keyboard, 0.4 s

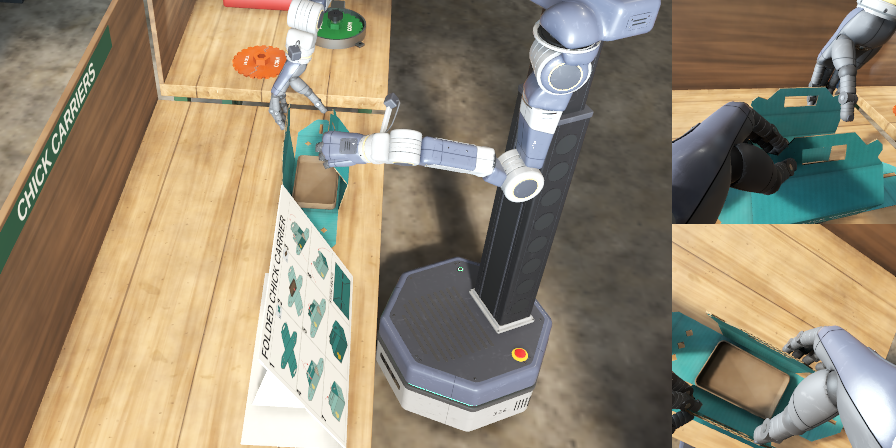R -47 1155 1535, 46 86 -22, -88 48 3, 91, tips 15 -6 125, 21 99 125, 4 100 126, -13 100 122, -27 93 107. L 25 1174 1448, -17 72 68, 98 18 6, 0, tips 16 -42 123, 19 -54 125, 4 -51 124, -12 -48 121, -27 -50 109. Base. Camera 2199, 2 70 71, 100 -3 0

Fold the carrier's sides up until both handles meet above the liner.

R> d18 r5 w6 l3 x1 little -1 6 -2 L> a17 f4 q2 j1
